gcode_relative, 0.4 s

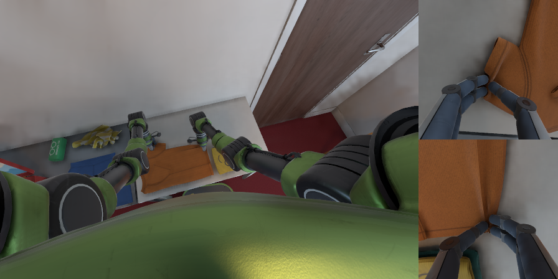R 430 -4 18, 0 0 -100, 99 14 0, 2, tips 0 -9 145, 12 10 147, -12 10 146. L 471 314 18, 0 0 -100, -99 -15 0, 0, tips 0 9 145, 12 -9 146, -12 -9 147. Base. Camera 89 -6 988, 36 -4 -93, -12 -99 0

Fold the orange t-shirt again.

T1 G91 G1 X-4.4 Y-0.5 Z0.4 A0.0 B0.0 C0.0 S0.0
T1 M100 (thumb) 0.0 0.6 0.3
T1 M100 (index) 0.0 -5.1 0.5
T1 M100 (middle) 0.0 -5.1 0.6
T2 G91 G1 X-5.0 Y0.2 Z0.3 A0.0 B0.0 C0.0 S0.0
T2 M100 (thumb) 0.0 -6.2 0.2
T2 M100 (index) 0.0 5.6 0.4
T2 M100 (middle) 0.0 5.5 0.4
